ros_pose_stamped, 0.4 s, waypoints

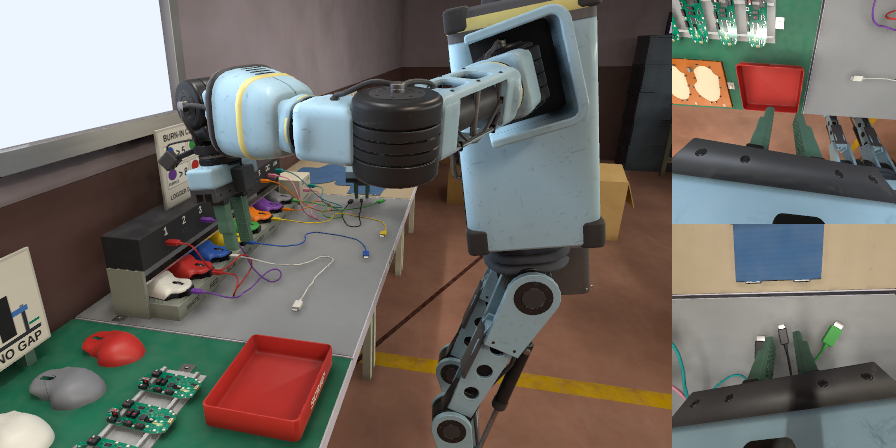R 406 -530 29, 8 -41 -91, -98 -21 0, 26. L 406 443 247, -14 2 -99, -17 -99 0, 28. Base. Camera 83 1078 526, 24 -91 -35, -97 -25 -1
right_pose: {position: {x: 0.4061, y: -0.5298, z: 0.0295}, orientation: {x: 0.760, y: -0.614, z: 0.164, w: 0.135}}
right_gripper: {position: 0.0257}
left_pose: {position: {x: 0.4057, y: 0.4429, z: 0.2471}, orientation: {x: -0.994, y: 0.084, z: 0.073, w: 0.005}}
left_gripper: {position: 0.0277}
base: {forward: 0.0000, left: 0.0000, turn_left: 0.000}

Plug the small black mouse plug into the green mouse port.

right_pose: {position: {x: 0.4059, y: -0.5287, z: 0.0120}, orientation: {x: 0.765, y: -0.607, z: 0.167, w: 0.135}}
left_pose: {position: {x: 0.4059, y: 0.4426, z: 0.2468}, orientation: {x: -0.994, y: 0.084, z: 0.070, w: 0.005}}
base: {forward: -0.0002, left: 0.0003, turn_left: 0.000}
